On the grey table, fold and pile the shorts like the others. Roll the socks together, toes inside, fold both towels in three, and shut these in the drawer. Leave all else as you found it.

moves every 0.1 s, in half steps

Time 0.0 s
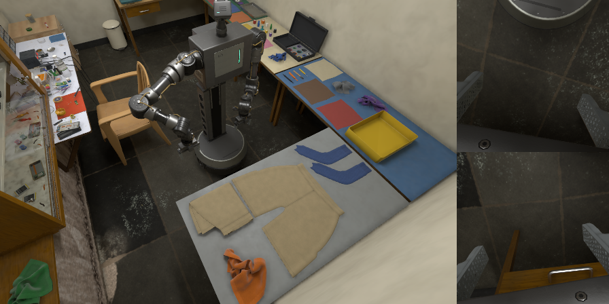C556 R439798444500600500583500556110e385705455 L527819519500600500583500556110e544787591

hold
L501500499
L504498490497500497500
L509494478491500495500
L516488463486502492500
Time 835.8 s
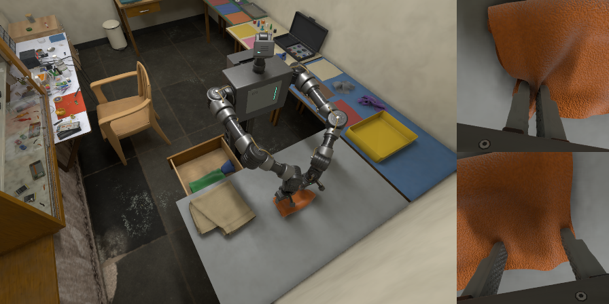C556 R581818374500600500409500459063e530720389 L614817392491599495409490460009e643719445

R500506500
hold
R500506500
R500508500
hold
hold
R500508500
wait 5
R501508501500500500490
R504508501500500500490
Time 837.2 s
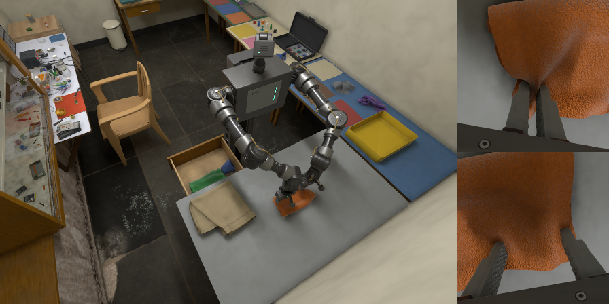C556 R581819374500600500409500459063e530720390 L614817392491599495409490460009e643719445

R507508504500500500490
R510508504
R509508505500500500490
R510508507501500499490
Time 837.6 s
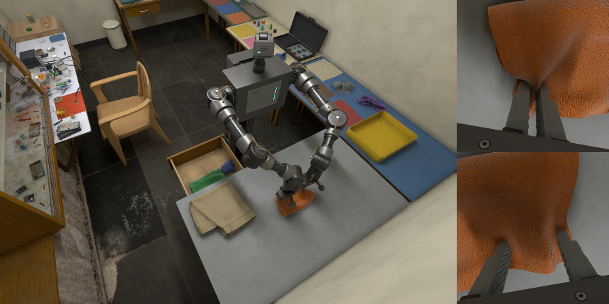C556 R583819375500600500409500459053e531720390 L614817392491599495409490460009e643719445

R513508507501500499490
R511508505500500500490
R511508505500500500490
R510510507500500500490
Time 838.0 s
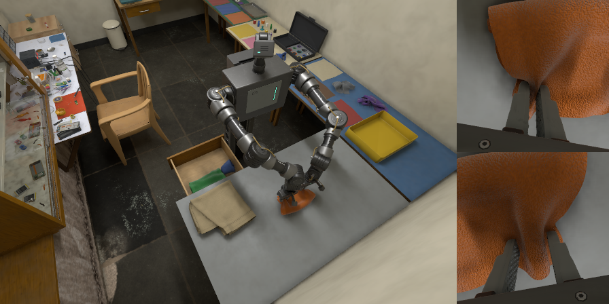C556 R585819376500600500409500460029e533721391 L614817392491599495409490460009e643719445

R509508505501500501490
R504508504501500501490
R503510503501500499490
R500510503501500499490
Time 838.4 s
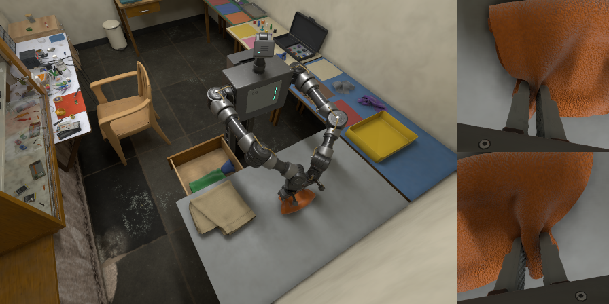C556 R586819376500600500408500460017e534721392 L614817392491599495409490460009e643719445

R499508501500500500491
R499508501500498500492
R499508501500498500493
R499508501501500501494
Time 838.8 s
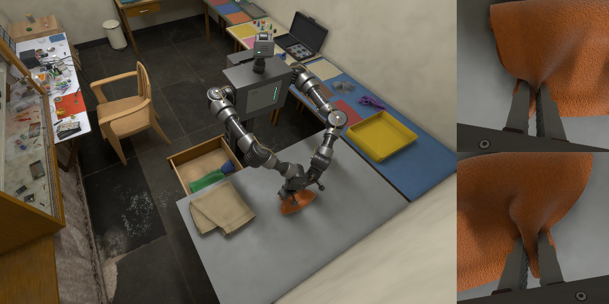C556 R586818376500600500409500459013e534721392 L614817392491599495409490460009e643719445

R499508501501500501494
hold
hold
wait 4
R500502500 L500496497
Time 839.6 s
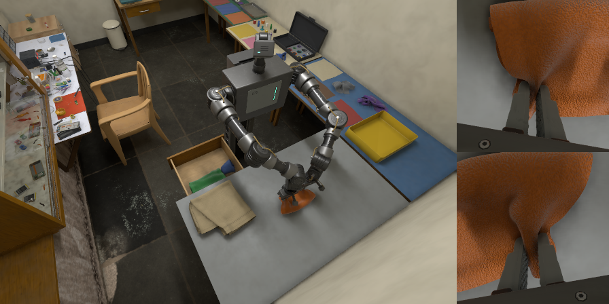C556 R586818376500600500409500460013e534721392 L614817392491599495409490460009e643719445

R501496499 L501488496
R503486494 L503478494
R504478493 L504472493501500501500
R503472491 L503470491
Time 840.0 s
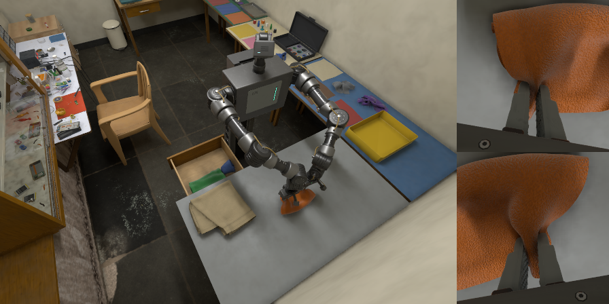C556 R586815375500600501409500460012e534719392 L615813391490599496409490460009e644717444

R503468491500498497500 L502468489
R504468490 L504470490
R505470491 L505470489
R504472490501500499500 L505472489501500499500
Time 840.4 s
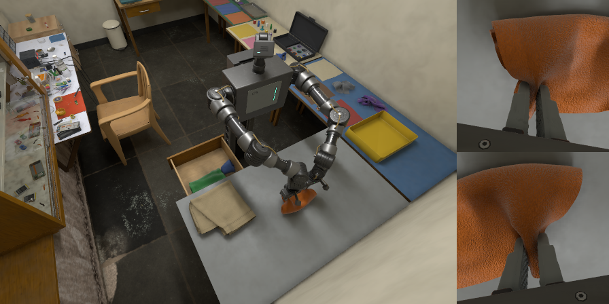C556 R587810373501600501409501459012e533715391 L615807389490599496409490460009e643713444

R505470489 L507472487
R504472487501500499500 L505472486
R505474486500500497500 L505472483499500499500
R508474483500500497500 L508474483
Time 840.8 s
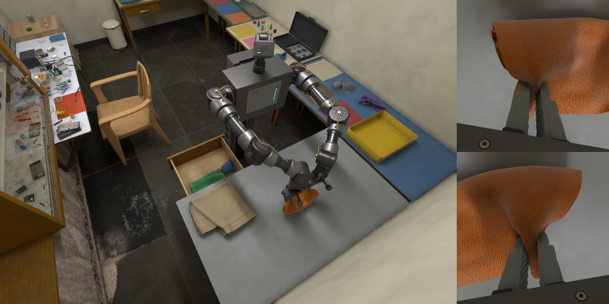C556 R588804370503600501409503459012e533712390 L617801386492600496409491460009e641709442

R508474483 L509476481
R508476483501498499500 L509476481501498499500
R509476481503498497500 L508476480
R508476480 L506476479
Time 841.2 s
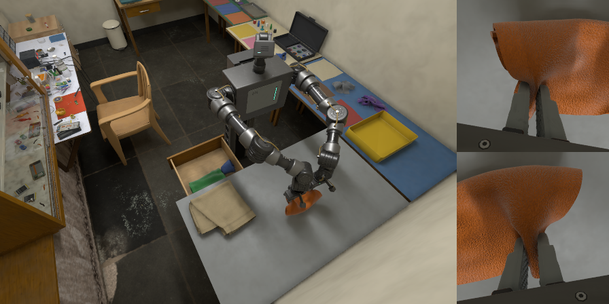C556 R590799367504600503409505459012e535709392 L619796382492600497409492459009e637707441

R508476480500500497500 L509476478
R508478480500500497500 L509476478500500497500
R509478481 L509478478
R508476483500500497500 L506476481
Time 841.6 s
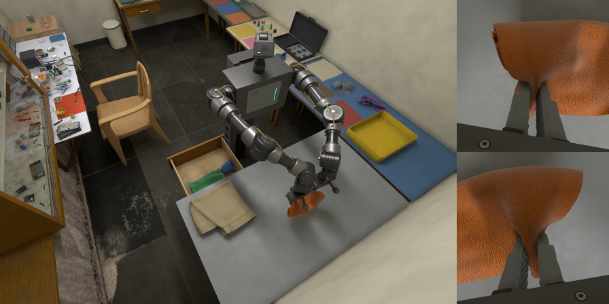C556 R592794363505600503409506459012e538707393 L621792377493600497409493459009e632704439

R505474486 L507474487
R504472490 L505472489
R504470493501498499500 L505472491
R504474493 L503474494
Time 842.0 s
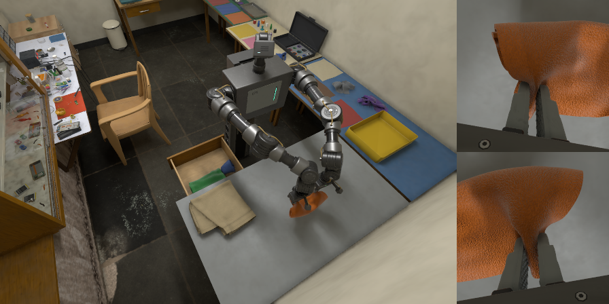C556 R592789361506600503409507459012e540704395 L622787375493600497409493459009e628702438

R503480494 L501480496
hold
R500496500 L500496500
hold
hold
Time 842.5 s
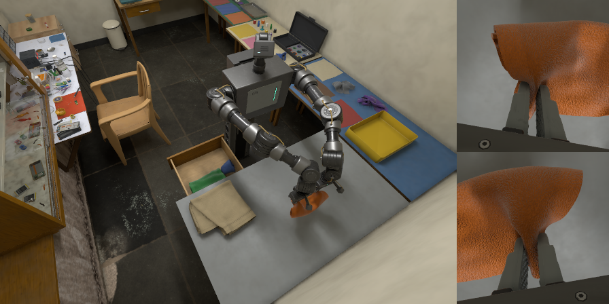C556 R593787360506600503409507459012e541703395 L622784375493600497409493459009e628700437

hold
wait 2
R493496510 L495500509
R488490519 L489498517
R481482523501498499500 L482494527500498500500
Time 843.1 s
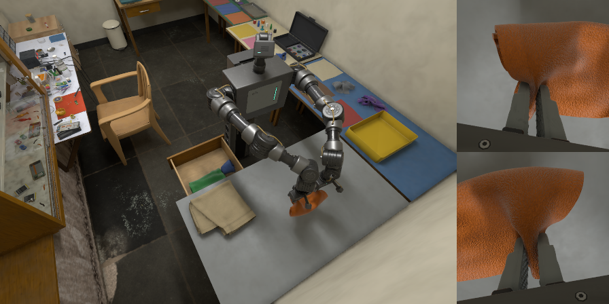C556 R592786361506600503409507459012e537701393 L621784376494600497409493459009e630700438

R481480526501494499500 L478490535500494500500
R484484523501488499500e465470481 L476490538500486500500e539480517
R486488520500482500500 L474488539500482500500e534476516
R486490517500478500500 L476490538500480500500e530482515
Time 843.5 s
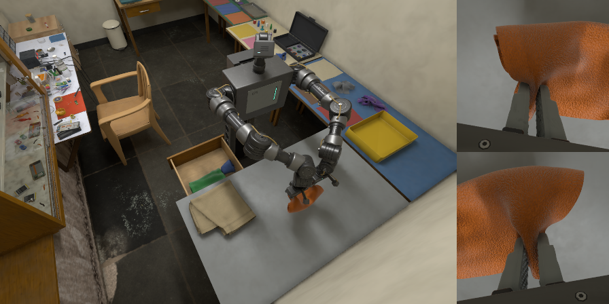C556 R588783366506600503412507453012e530696389 L616782383494600496412493453009e638696442

R489490514500478500500 L477490536500478500500e524488512
R490492513501478499500 L477492533501478501500e520490511
R492492512500478500500 L477490530501478501500e517484511
R492492512500478500500 L477490530501478501500e512484508
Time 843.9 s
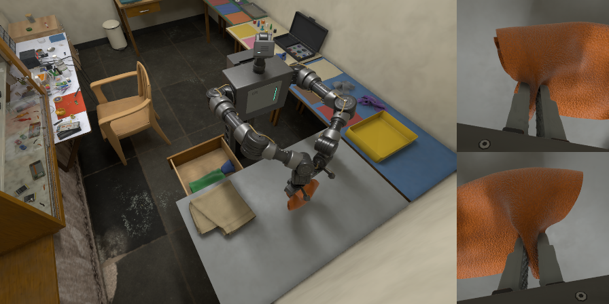C556 R586781369506600504420507441012e527694387 L611781390495600496420493440009e643693444

R492490514500478500500 L477490530500480500500
R493490516500478500500 L477492530500480500500e510488507
R493492516500478500500 L477492530500478500500e507482507
R495492514500476500500 L477492530500478500500e506486505
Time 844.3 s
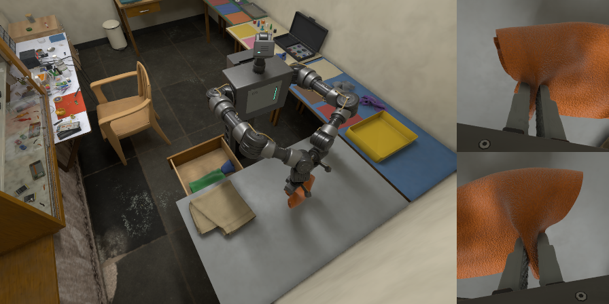C556 R585779371505600505429507430012e525691387 L607779396495600495429493430009e645690446

R495490514500478500500 L477492530500478500500e504492504
R493490516500478500500 L475490529501478501500e503494503
R493490516501478501500 L475490529500478500500e500486503
R493490516500478500500 L475490529500480500500e492478500
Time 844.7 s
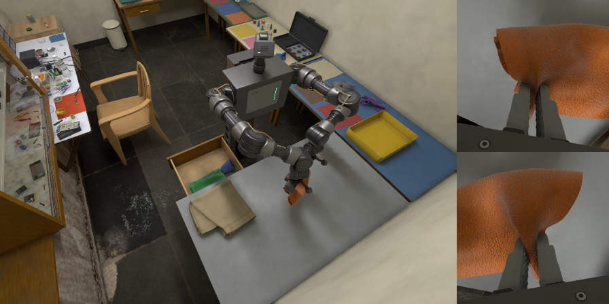C556 R584778374504600506440507420012e524689387 L602777402496600494441493420009e645688446

R495490517500478500500 L473490529500480500500e492480500
R495492517500478500500 L473492529501478501500
R495496517500478500500 L474496528501478501500
R495500517500478500500 L475500529500478500500
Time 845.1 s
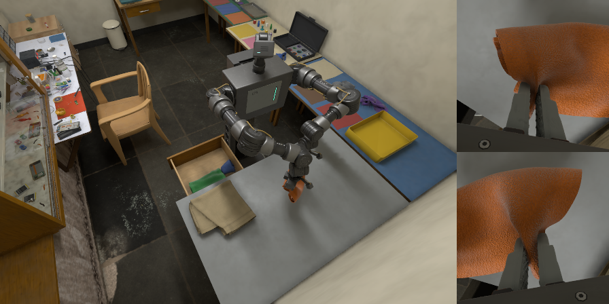C556 R583776377503600506451507413012e523687387 L597776407496600494451493413009e644686446

R495500517500478500500 L475500526500478500500
R496498519500478500500 L473500526500478500500
R495498520500478500500 L473500526500480500500e483486495
R496500519500478500500 L473500526500480500500e477476495
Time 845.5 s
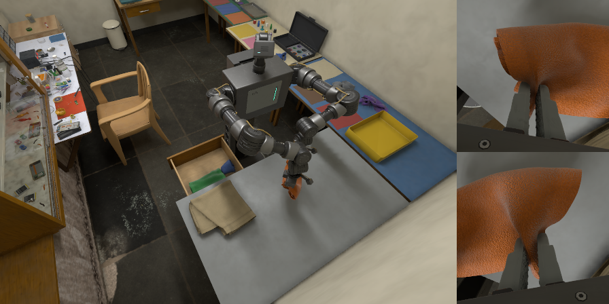C556 R582776381502600507466507406012e523685387 L591776413498600493466493406008e642686445

R495500520500478500500 L473498526500478500500e476482494
R496500521500478500500 L474498525500478500500e486492495
R496500521500478500500 L474500525501478501500
R498500520500478500500 L474500525501478501500
